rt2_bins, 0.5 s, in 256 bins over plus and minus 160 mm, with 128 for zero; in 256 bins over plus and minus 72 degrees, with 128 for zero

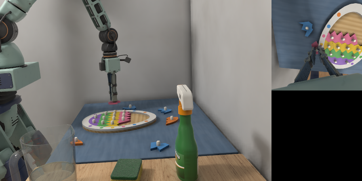R 429 153 82, 0 0 -100, 38 -92 0, 12. Base. Camera 542 -1089 373, -1 98 -21, 100 -1 -6

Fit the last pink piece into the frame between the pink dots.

0 155 25 128 128 128 138 255 128 128 128
